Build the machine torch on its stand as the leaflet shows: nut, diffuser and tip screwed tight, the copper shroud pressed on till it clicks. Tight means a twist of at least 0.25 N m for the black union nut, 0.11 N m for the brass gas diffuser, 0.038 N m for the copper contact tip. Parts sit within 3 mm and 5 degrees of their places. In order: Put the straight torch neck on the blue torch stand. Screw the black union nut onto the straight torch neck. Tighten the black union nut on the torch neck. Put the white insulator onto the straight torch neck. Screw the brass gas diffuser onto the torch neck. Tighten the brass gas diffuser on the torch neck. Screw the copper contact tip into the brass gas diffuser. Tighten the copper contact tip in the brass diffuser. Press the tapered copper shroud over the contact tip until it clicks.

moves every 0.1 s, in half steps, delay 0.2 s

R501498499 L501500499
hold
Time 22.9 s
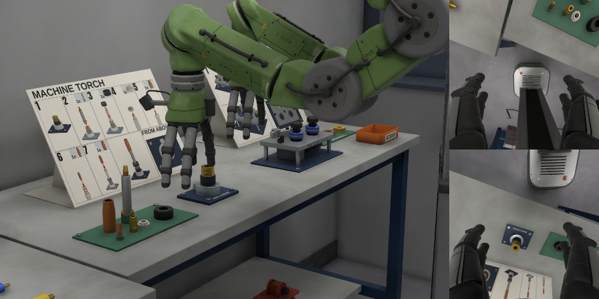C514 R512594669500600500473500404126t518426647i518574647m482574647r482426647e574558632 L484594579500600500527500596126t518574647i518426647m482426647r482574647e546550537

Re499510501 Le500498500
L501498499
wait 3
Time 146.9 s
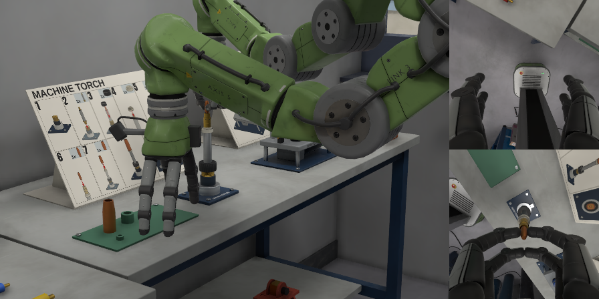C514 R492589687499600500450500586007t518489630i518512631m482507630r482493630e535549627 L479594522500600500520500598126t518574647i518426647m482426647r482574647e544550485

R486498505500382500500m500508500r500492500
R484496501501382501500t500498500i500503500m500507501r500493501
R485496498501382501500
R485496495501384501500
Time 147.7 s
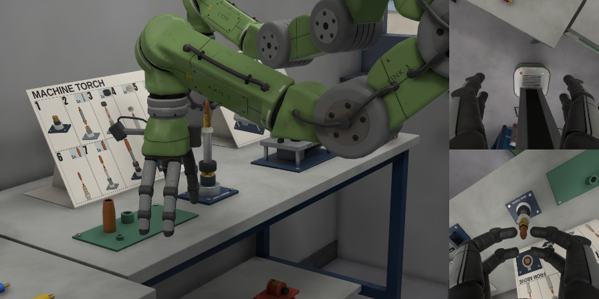C514 R486589688500600500417500444018t518483630i518517630m482516630r482484630e531542628 L479594522500600500520500598126t518574647i518426647m482426647r482574647e544550485

R497498481501382501500
R501498480501382501500
R504498480500382500500
R507496481500384500500
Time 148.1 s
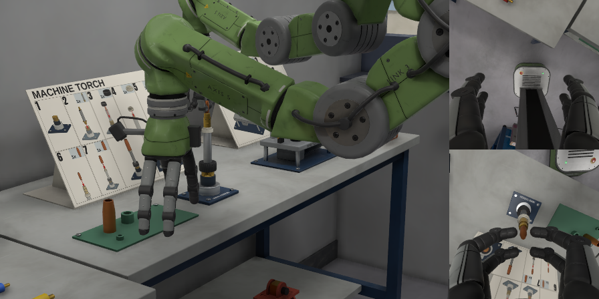C514 R484589685500600500488500401018t518483630i518517630m482516631r482484630e531540625 L479594523500600500520500598126t518574647i518426647m482426647r482574647e544550485

R511496482500384500500
R515498484500382500500
R518498487500382500500
R519498491500382500500
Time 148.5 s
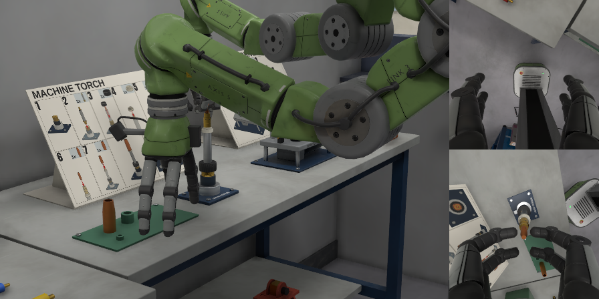C514 R485588682500600500566500425018t518483630i518517630m482516631r482484630e533538622 L479594523500600500520500598126t518574647i518426647m482426647r482574647e544550485

R519498494500386500500
R517498498500396500500e510474493 Le499502501
R514498501500414500500
R508498500500450500500
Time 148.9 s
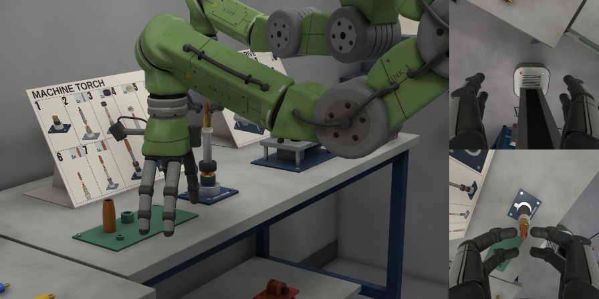C514 R489588680500600500600500501018t518483630i518517630m482516631r482484630e536536620 L479594522500600500520500598126t518574647i518426647m482426647r482574647e544550485

R504500499500482500500
hold
hold
Rt500504500i500497500m500497500r500503500
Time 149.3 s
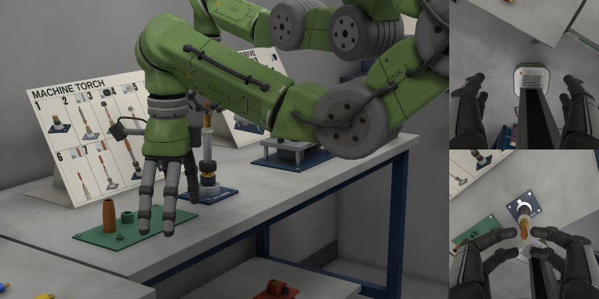C514 R490589680500600500592500540018t518483630i518517630m482516631r482484630e537533619 L479594522500600500520500598126t518574647i518426647m482426647r482574647e544550485

Rt500506500i500495500m500495500r500505500
Ri500495500m500495500
Rt500504500i500495500m500495500r500505500
Ri500495500m500495500r500505500
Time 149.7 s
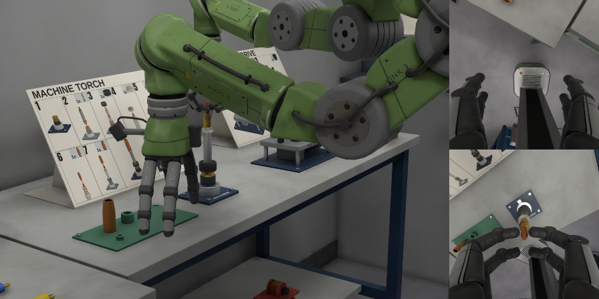C514 R490589681500600500592500540010t518488630i518514631m482513631r482487630e537533619 L479594522500600500520500598126t518574647i518426647m482426647r482574647e544550485

Rt500498500i500501500m500495500r500505500
Ri500501499m500495500r500505500
Rt500500499i500498499m500499500r500501500
Rt500505498i500491496m500495496r500505496
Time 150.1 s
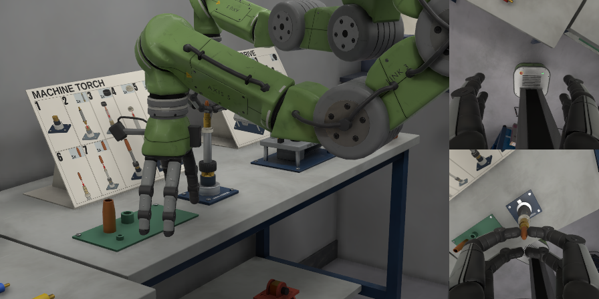C514 R490588681500600500592500540008t518488631i518512631m482508631r482492631e537533620 L479594522500600500520500598126t518574647i518426647m482426647r482574647e544550485

Rt500509495i500486492m500490492r500510492
Rt500510494i500484490m500487490r500513490
Rm500488492r500512492
R502496496500504500500t500509495i500484491m500487492r500513492
R497496494500528500500
R492496494500558500500
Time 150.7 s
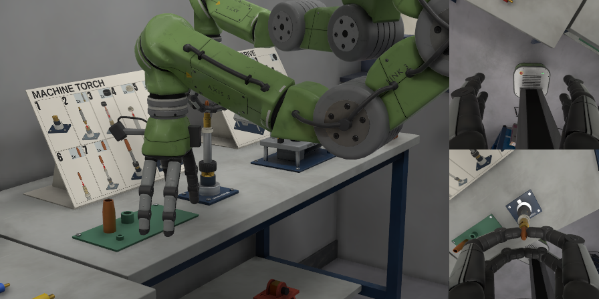C514 R490589681500600500592500540005t518490629i518511630m482506629r482494629e537533620 L479594523500600500520500598126t518574647i518426647m482426647r482574647e544550485

R488498495501590501500r500512493
R485498498501610501500
R483498502500620500500
R483498505500622500500
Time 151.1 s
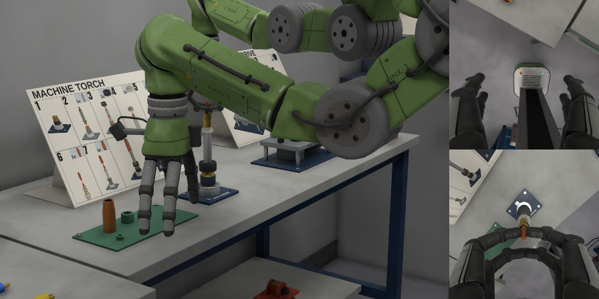C514 R489589680500600499599500512004t518490630i518510631m482505629r482495628e536535620 L479594523500600500520500598126t518574647i518426647m482426647r482574647e544550485

R485498508500622500500
R489498512500622500500
R494498514500622500500
R496498514500622500500
